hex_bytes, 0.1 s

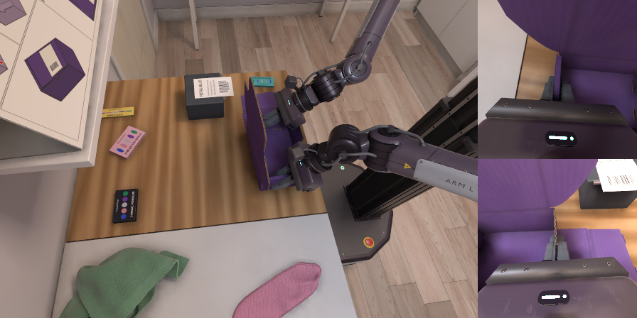R 91 641 454, -77 62 -17, -22 0 98, 2. L 121 635 266, -57 81 -9, -17 -1 99, 12. Base. Camera 668, 3 88 47, 100 -4 0

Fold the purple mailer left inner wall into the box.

800800800800800800FFF800800800800800800EF4800800800
